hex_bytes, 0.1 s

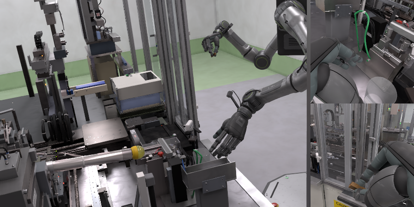R 280 506 2183, -4 75 -66, -86 -37 -36, 0, tips 18 44 148, 19 66 149, 8 54 75, -12 51 67, -26 50 61. L 156 706 1404, -69 70 16, 22 0 97, 114, tips 18 13 147, 25 -123 149, 5 -124 149, -15 -125 145, -33 -119 125. Camera 760, -5 33 94, 99 13 0

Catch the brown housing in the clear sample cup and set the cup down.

800800800800800800FFF80080080080080080080080080080080080080080080080280686080080080011D8007C680780082C80280082F80080083C80180583C821
